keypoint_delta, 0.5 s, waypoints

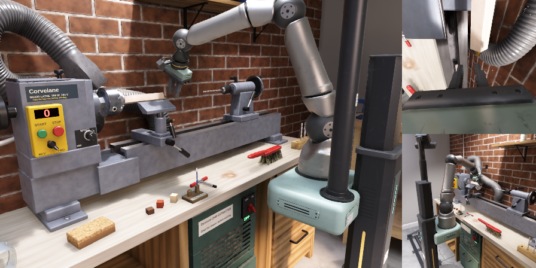R -111 104 1173, -23 87 44, -70 -46 55, 24. Base. Camera 451, 0 23 97, 100 1 0

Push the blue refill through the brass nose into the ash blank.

R596550423495494517475503476 B500500500
